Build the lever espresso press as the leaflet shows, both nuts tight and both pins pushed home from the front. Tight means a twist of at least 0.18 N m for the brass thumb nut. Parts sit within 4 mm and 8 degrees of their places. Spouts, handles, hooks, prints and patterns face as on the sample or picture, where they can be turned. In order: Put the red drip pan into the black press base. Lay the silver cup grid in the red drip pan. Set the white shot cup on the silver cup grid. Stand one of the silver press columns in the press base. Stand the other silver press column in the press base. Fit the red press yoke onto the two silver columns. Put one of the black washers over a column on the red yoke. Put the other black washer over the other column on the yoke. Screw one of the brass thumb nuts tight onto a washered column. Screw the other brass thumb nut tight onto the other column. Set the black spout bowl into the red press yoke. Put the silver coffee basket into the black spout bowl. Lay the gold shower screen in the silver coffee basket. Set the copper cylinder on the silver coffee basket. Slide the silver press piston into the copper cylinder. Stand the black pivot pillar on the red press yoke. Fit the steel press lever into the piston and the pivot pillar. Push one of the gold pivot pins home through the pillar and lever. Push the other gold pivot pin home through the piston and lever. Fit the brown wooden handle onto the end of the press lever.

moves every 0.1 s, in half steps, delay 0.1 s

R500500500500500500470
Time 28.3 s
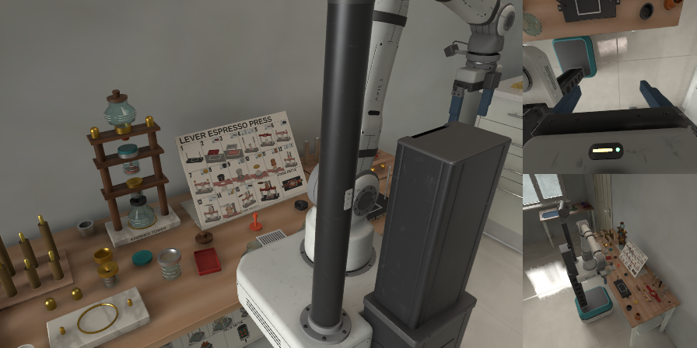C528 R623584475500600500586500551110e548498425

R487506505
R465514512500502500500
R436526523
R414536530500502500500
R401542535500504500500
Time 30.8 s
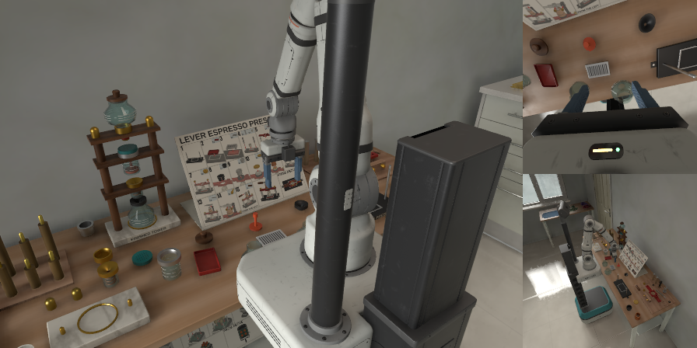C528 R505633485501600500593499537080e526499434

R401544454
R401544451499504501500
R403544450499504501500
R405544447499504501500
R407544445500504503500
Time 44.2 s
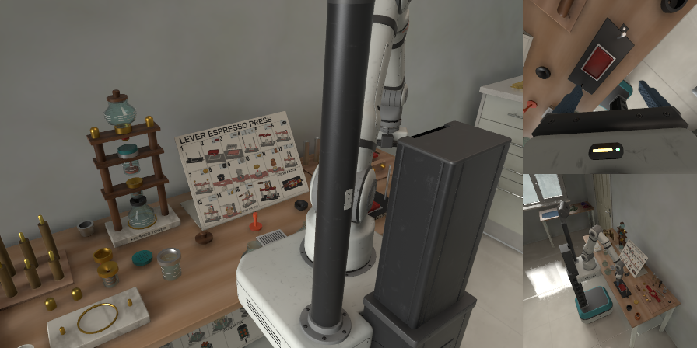C528 R586635509500600500597500475105e555507455

B497500524
B496500537
R497500500 B494500550
B492500562
B491500573
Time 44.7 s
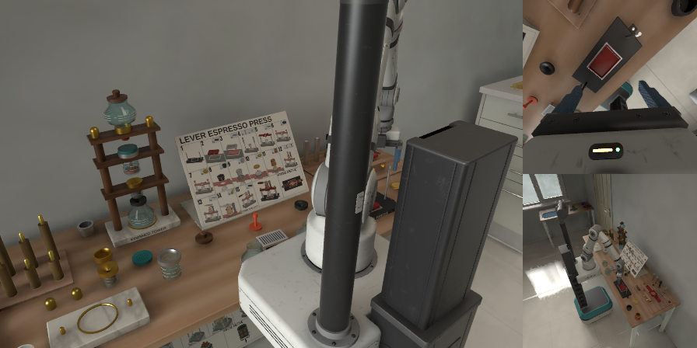C528 R578635511500600500599500483105e552507454

B490500583
R499500501 B490500594
B489499603
R497500500 B488499611
B487499617
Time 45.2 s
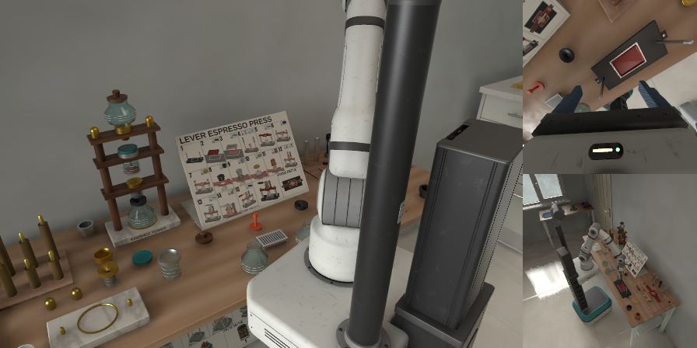C528 R556635512500600500600500506105e544507451

R501500499500498500500 B488500621
B488500624
B485498625
R506500503 B485499623
B488503616
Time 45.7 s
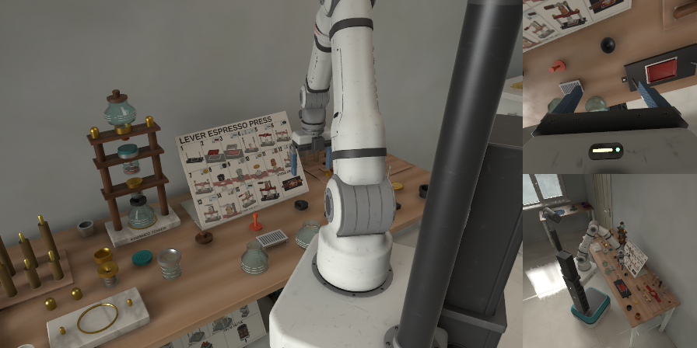C528 R530636508500600500594500534105e535507446

B487500617
B486499615
B490505604
B490504599
R500500500 B489500593
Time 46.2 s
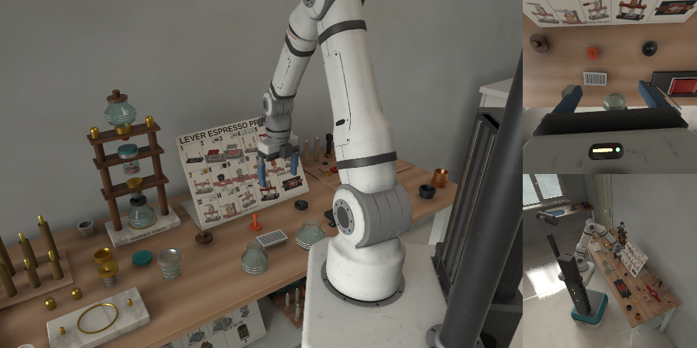C528 R500635493500600501579499561105e525507436

B492504584
B493505574
B492502562
R508502510 B493503553
R503500503500502500500 B495505540
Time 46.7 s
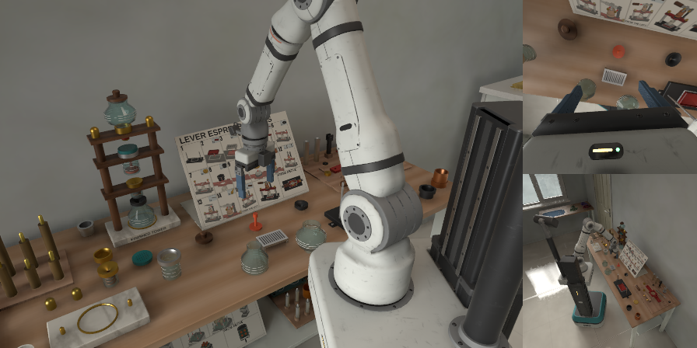C528 R489635484500600500568500573105e522507431

B496504529
hold
hold
R499500499
hold
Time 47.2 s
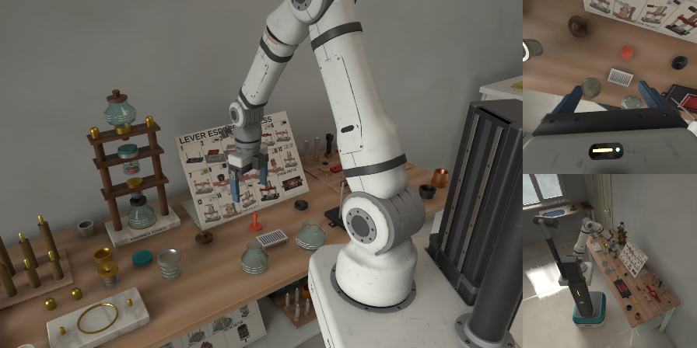C528 R484635479500600501565500576105e520507428

hold
hold
hold
hold
hold
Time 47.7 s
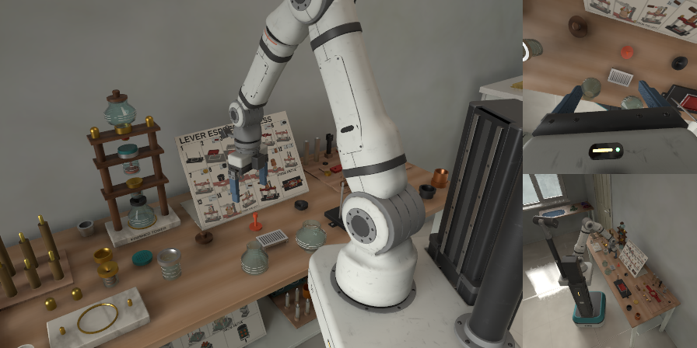C528 R484635479500600500564500576105e520507428

hold
R507518498500506500496 B500500500
R517538499500512500500
R525562499500520500500
R535578497500528500500
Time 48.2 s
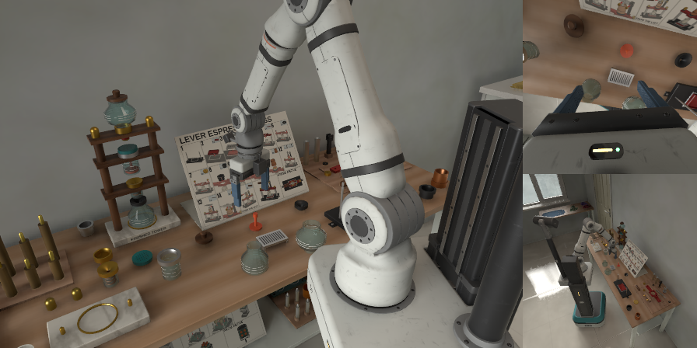C528 R486641479500600501569500573101e519508430

R539590495500532500500
R538592497500530500500
R535584497500528500500
R532574497500526500500
R524556497500520500500
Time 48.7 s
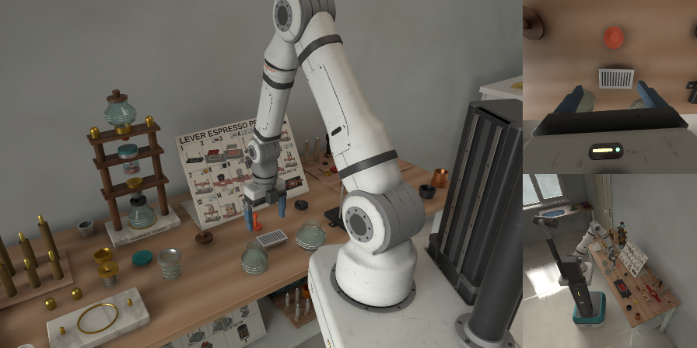C528 R496665478500600500586500551101e514520447

R515538498500512500500
R508518500500506500500
hold
hold
hold
R501516501
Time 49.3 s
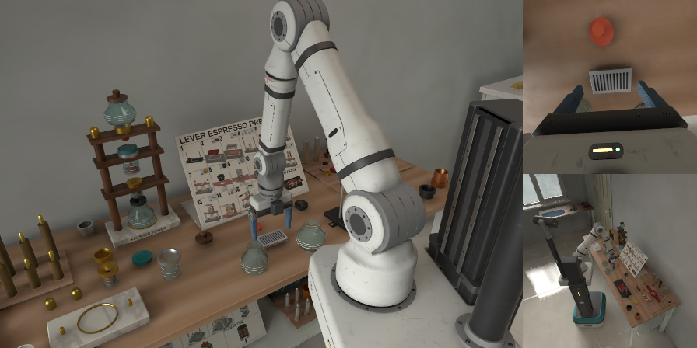C528 R499670478500600500589500545101e513523451

R502532504500502500500
R502536504
R500526503
R500512500
R500504500
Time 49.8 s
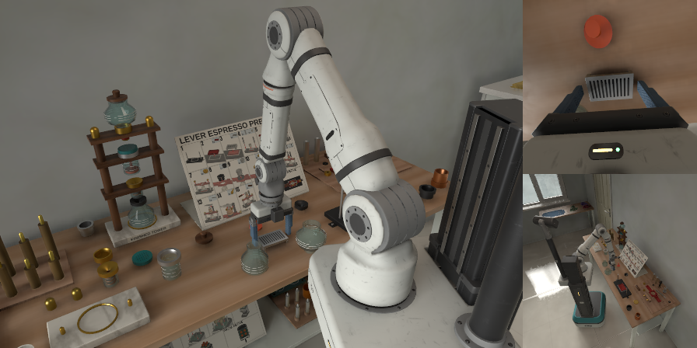C528 R499677479500600500590500545101e511528456

hold
hold
R500500500501500501494
hold
R500498500500500500500
R500498500500500500494
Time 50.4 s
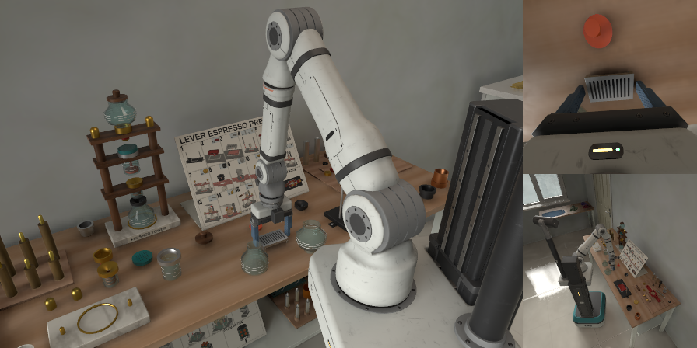C528 R499677479500600500590500545095e511528456

hold
R500500500500500500494
hold
R500500500500500500494
hold
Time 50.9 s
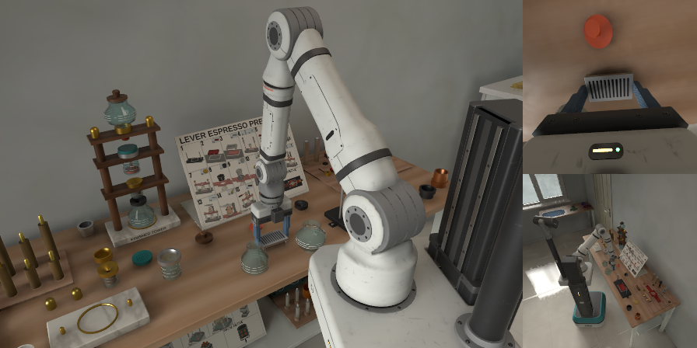C528 R499677479500600500590500545083e511528456

R500500500500500500494
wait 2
R500480500
R501456501
R510426509
R519408517
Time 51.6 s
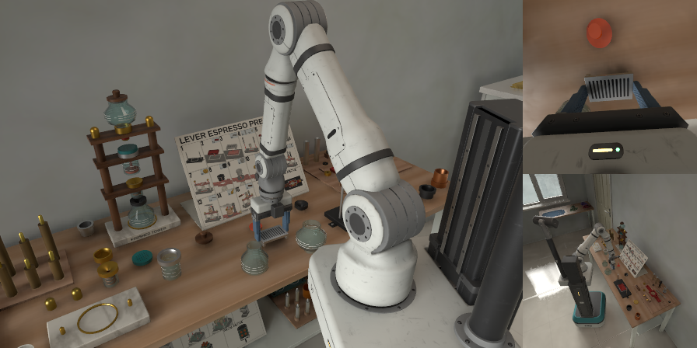C528 R500668479500600500589500545083e515522451

R530400527500498500500
R540402533
R556424551
R571452564499498499500
R581480574
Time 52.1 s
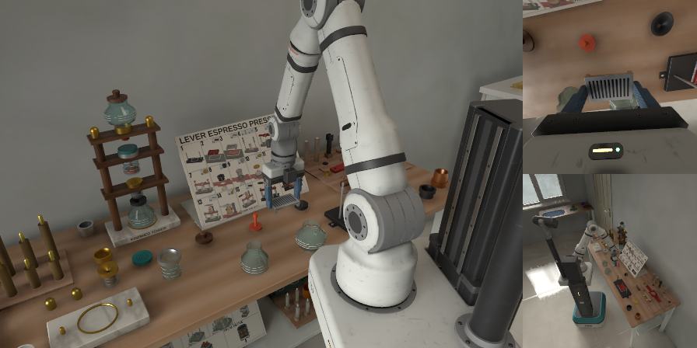C528 R512647490499600500589501546083e529511441

R586498575501498499500
R588510572501496499500
R590518571
R591522569501498499500
R594524566501498499500
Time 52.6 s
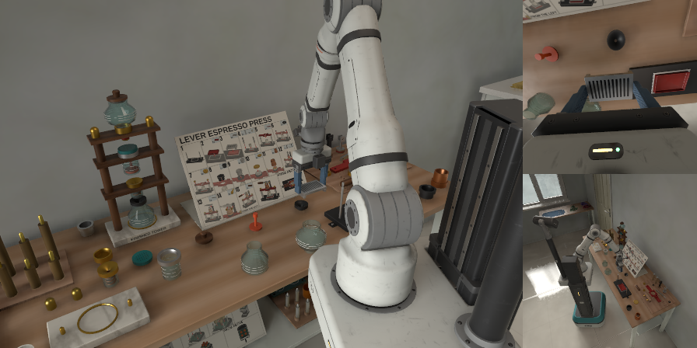C528 R535649508500600500588500548083e541517452

R596522560
R599522555500496500500
R604526540
R606532523501498499500
R598540499501498499500
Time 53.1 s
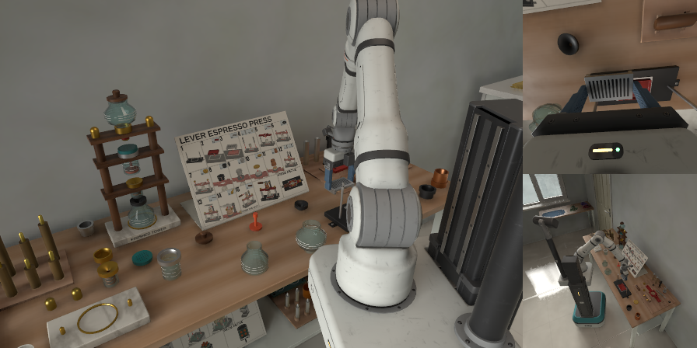C528 R562656520500600500586500550083e555525461

R583546486
R560542481
R540532485
R521514492
R506504497
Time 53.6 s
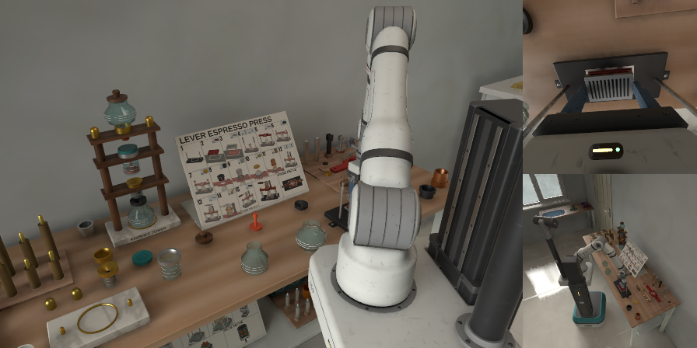C528 R576665516500600500586500551083e563529464

hold
hold
R503508494
R504516490
R502518491
